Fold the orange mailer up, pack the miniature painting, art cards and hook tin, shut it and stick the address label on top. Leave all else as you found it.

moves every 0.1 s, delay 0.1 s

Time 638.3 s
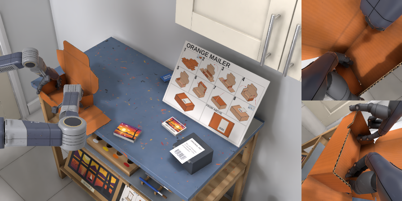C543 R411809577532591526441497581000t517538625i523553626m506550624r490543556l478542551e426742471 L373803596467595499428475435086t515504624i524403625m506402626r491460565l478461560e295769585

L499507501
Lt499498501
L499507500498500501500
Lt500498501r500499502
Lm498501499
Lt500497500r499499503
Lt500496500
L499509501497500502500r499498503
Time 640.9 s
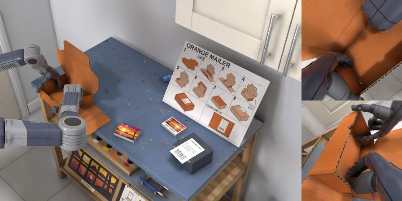C543 R411809577532591526441497581000t516538625i523553626m506550624r490543556l478542551e426742471 L373803597465593495428470437085t514503625i524403625m506402626r489457569l478461560e297767585

L501500500498500498500t501501500r500501500
hold
L501501500r500501499
Lm499501500r500501499
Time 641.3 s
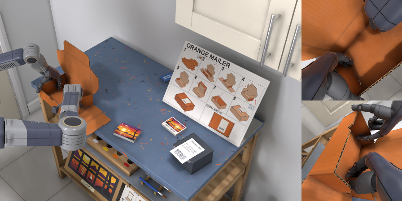C543 R411809577532591526441497581000t516538625i523553626m506550624r490543556l478542551e426742471 L373802597466594493428470438086t515504625i524403625m505403625r490458569l478461560e296768585

Lr500501498
hold
Lm500500499r500500499
Lm501500500r500500499
L499502500r500500499
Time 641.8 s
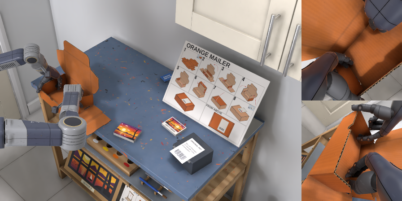C543 R411809577532591526441497581000t516538625i523553626m506550624r490543556l478542551e426742471 L373802597466594493428470438086t515504625i524403625m505403625r490459568l478461560e296768585

Lr500501498
Lt500499499
Lt500499500
L500501500
L500502500
